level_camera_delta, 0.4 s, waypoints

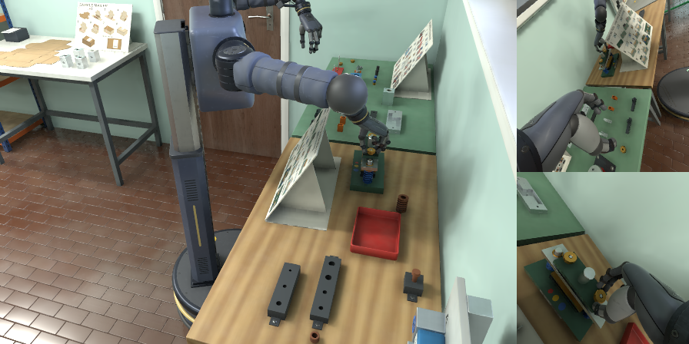R 349 740 1198, 0 100 -1, 99 0 10, 27, tips 15 25 124, 24 67 125, 7 67 125, -10 39 61, -21 39 55. L 188 579 1770, 0 100 0, -45 0 89, 57, tips 15 -11 124, 24 -82 125, 6 -83 126, -10 -40 66, -21 -40 59. Base. Camera 1672, -2 56 83, 100 4 0

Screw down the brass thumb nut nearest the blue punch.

R501499499501480499499t499501500i500500500m500500500r500500502l500500502 L500500500500500500499t500500500i500500500m500500500r500500500l500500500 B500500500
